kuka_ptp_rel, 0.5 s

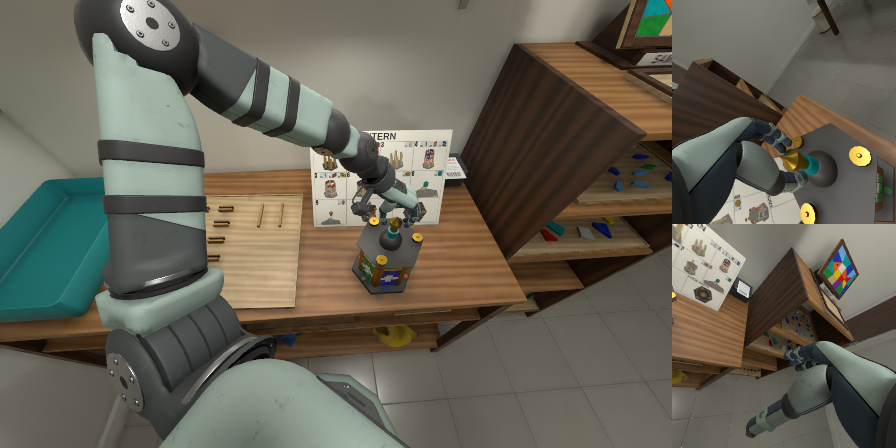R joints 169 53 58 123 79 -21 -25, 403 -252 422, 1 0 -100, 100 0 1, 81, tips 13 -10 103, 18 89 104, 3 90 105, -11 90 102. L joints 146 26 20 115 1 -16 -60, 478 117 237, 0 0 -100, -54 84 0, 36, tips 12 -15 104, 20 -63 105, 5 -64 106, -8 -34 55. Torso joints 738. Base. Head 33 53. Camera 115 41 683, 51 33 -80, 55 -84 0

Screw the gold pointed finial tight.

R: PTP_REL {A1 -0.10, A2 -0.01, A3 -0.02, A4 0.09, A5 -0.08, A6 0.11, A7 0.10}
L: PTP_REL {A1 2.86, A2 -17.72, A3 12.32, A4 7.43, A5 33.56, A6 18.28, A7 70.55}
L: GRIP(36.2)
